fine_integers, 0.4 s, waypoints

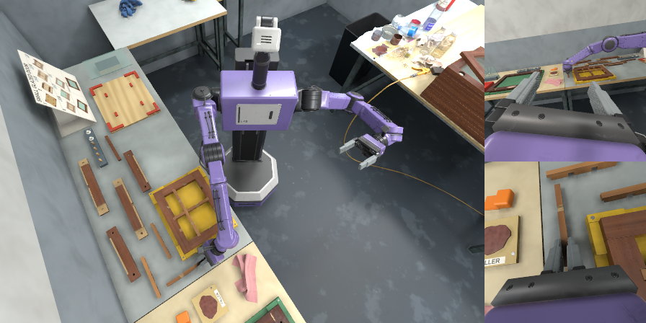R 733 -266 21, 37 -60 -71, -85 -52 0, 13. L 392 349 344, 47 -88 -7, -85 -43 -30, 94. Base. Camera 834 -123 1179, -46 4 -89, 3 100 3
73252,-26600,2050,22707,-12669,9381,1336,39249,34922,34406,15286,-12675,17172,9400,0,0,0

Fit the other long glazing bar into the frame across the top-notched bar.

73164,-26582,3236,22712,-12670,9378,0,39242,34929,34407,15286,-12677,17173,9400,-1,0,-1
